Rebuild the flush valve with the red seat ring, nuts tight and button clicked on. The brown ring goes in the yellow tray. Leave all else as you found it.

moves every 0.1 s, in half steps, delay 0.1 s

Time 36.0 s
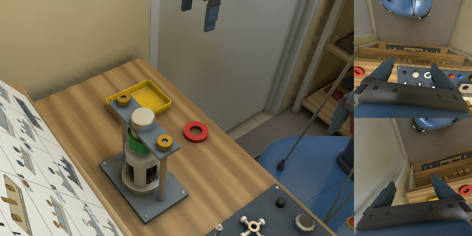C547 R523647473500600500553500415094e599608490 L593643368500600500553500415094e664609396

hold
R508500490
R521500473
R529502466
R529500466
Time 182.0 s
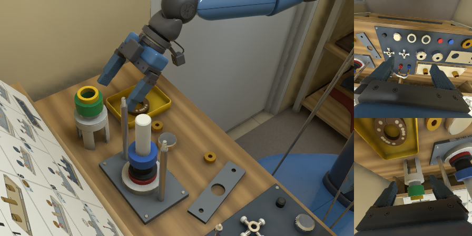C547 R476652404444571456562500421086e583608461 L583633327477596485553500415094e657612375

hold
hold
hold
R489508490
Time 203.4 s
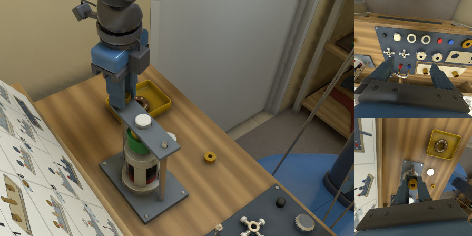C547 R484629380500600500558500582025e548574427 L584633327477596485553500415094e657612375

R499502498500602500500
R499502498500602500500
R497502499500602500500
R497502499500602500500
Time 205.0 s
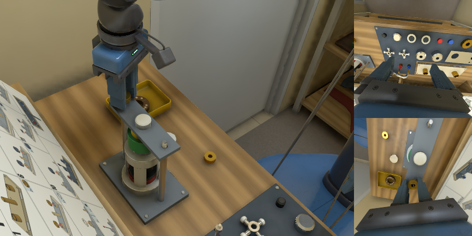C547 R484629380500600500446500416025e548575427 L584633327477596485553500415094e657612375

R496502500500602500500
R497502502500602500500
R497502502500602500500
R497502502500602500500
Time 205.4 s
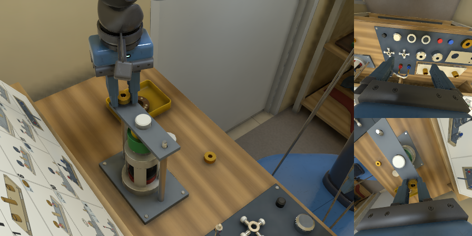C547 R484629380500600500403500478025e548575428 L584633327477596485553500415094e657612375

R498502501500602500500
R498502501500602500500
R498502501500594500510
R498502501500558500508
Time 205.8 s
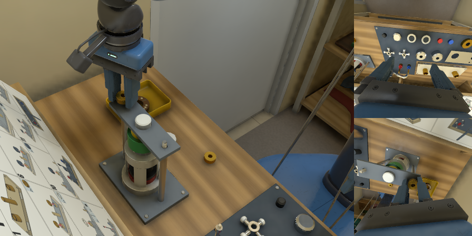C547 R484629380500600500415500552025e548575428 L584633327477596485553500415094e657612375

R498502501500520500500
hold
hold
hold
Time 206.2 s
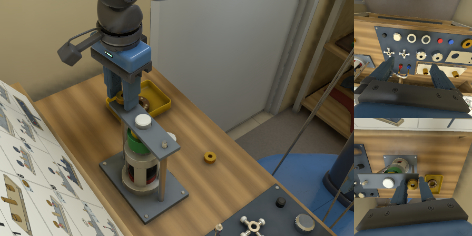C547 R484630380500600500425500566033e548575428 L584633327477596485553500415094e657612375

hold
hold
R504498500500492500500
R504500500500454500500
R502502499500412500500
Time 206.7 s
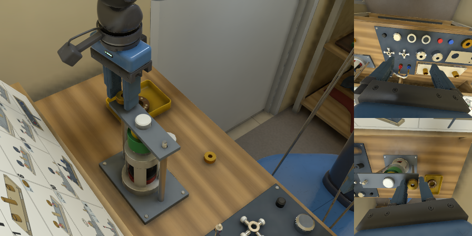C547 R484629380500600500423500564033e548575428 L584633327477596485553500415094e657612375

R500500500500394500500
R500500500500392500500
R500500500500392500500
R500500500500392500500
